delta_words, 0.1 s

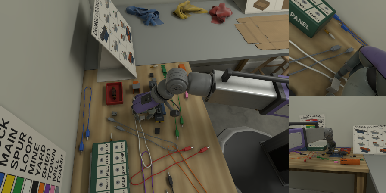R -7 606 305, 0 100 0, -99 0 -10, 12, tips 15 25 122, 15 68 123, 6 36 87, -8 32 78, -18 32 70. Base. Camera 625, 0 83 56, 100 0 0

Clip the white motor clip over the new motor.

R right 0 close 6t500504500i500496500m500499499r500500499l500500501 B500500500
